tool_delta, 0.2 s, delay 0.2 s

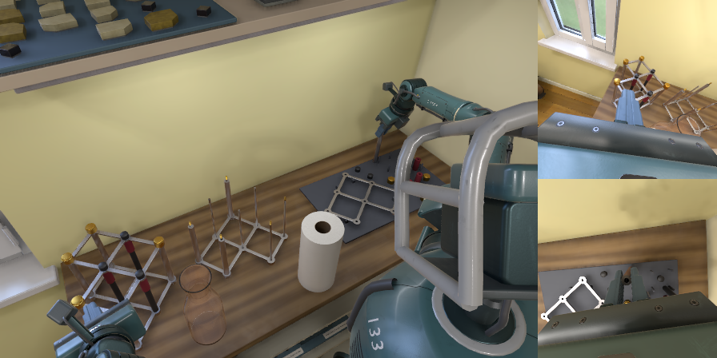R 371 764 1032, -20 94 29, 82 0 58, 14. L -300 589 304, -54 49 68, 78 -1 63, 0. Base. Camera 906, -1 69 73, 100 1 0

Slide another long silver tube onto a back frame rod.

R520494443500500500493
